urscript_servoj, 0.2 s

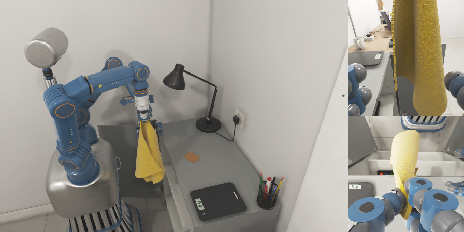R joints 27 0 47 96 -19 91 -67, 354 -180 1162, 0 0 -100, 4 100 0, 0, tips 0 -9 117, 15 8 119, -17 7 119. L joints 4 37 0 123 75 69 -68, 391 -26 968, -3 -100 -8, -100 3 0, 82, tips 0 53 116, 15 -51 117, -15 -51 117. Torso joints 90. Camera 273 -1136 1760, 19 82 -53, 97 -24 -4
servoj([0.4693, -0.0038, 0.8162, 1.6798, -0.3278, 1.5861, -1.1663]) # right
rq_move(255) # right
set_thumb([0.000, -0.009, 0.117]) # right
set_index([0.015, 0.008, 0.119]) # right
set_middle([-0.017, 0.007, 0.119]) # right
servoj([0.0772, 0.6405, 0.0008, 2.1448, 1.3088, 1.2084, -1.1788]) # left
rq_move(74) # left
set_thumb([0.000, 0.053, 0.116]) # left
set_index([0.015, -0.051, 0.117]) # left
set_middle([-0.015, -0.051, 0.117]) # left
set_torso([0.090])

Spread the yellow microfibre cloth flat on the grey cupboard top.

set_thumb([0.000, 0.002, 0.109]) # right
set_index([0.015, 0.000, 0.116]) # right
set_middle([-0.015, 0.000, 0.116]) # right
rq_move(73) # left
